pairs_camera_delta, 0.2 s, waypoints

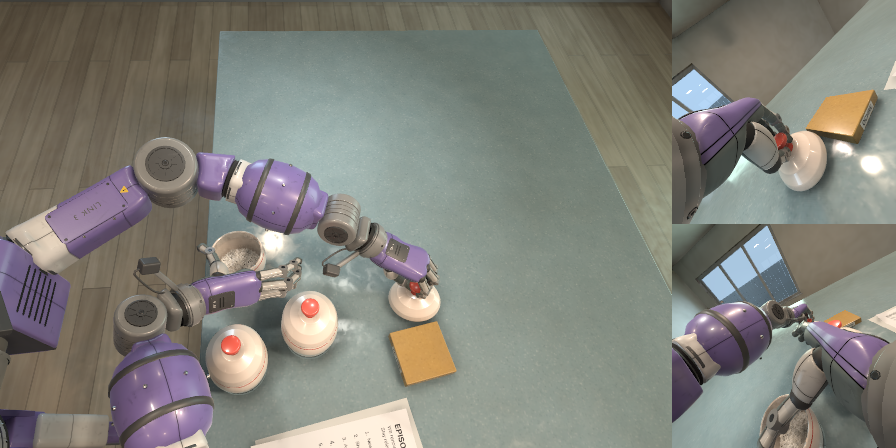R -146 48 782, 11 -51 85, 99 17 -3, 96, tips 15 -36 106, 21 130 107, 4 130 108, -13 131 105. L 151 124 880, 29 54 79, -90 -14 42, 4, tips 14 -42 119, 25 -61 124, 3 -61 123, -12 -60 122. Camera 862, 6 -52 -85

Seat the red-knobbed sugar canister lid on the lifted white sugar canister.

R: position x=+1 y=+0 z=+0 rotation rx=-0.1 ry=+0.0 rz=+0.1 middle middle_x=+0 middle_y=+0 middle_z=+0 ring ring_x=+0 ring_y=+0 ring_z=+0 | L: position x=+0 y=+1 z=+1 rotation rx=-0.1 ry=+0.4 rz=-0.1 grip=-4 thumb thumb_x=+6 thumb_y=-25 thumb_z=-13 index index_x=-4 index_y=+21 index_z=-9 middle middle_x=+1 middle_y=+10 middle_z=-4 ring ring_x=+0 ring_y=+2 ring_z=+0
